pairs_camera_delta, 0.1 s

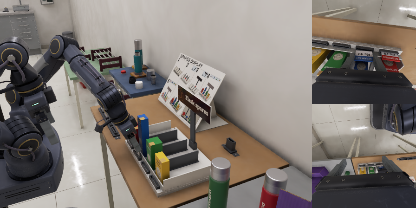R -288 69 748, 21 84 49, -40 -39 83, 110. L -81 160 1056, 37 81 45, -39 -30 87, 55. Base. Camera 667, -3 -90 -43

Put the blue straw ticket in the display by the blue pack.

R: position x=+0 y=+0 z=+0 | L: position x=+0 y=+3 z=+1 rotation rx=-0.2 ry=-0.3 rz=+0.5 grip=-3 | base forward=+0 left=+0 turn_left=+0.0
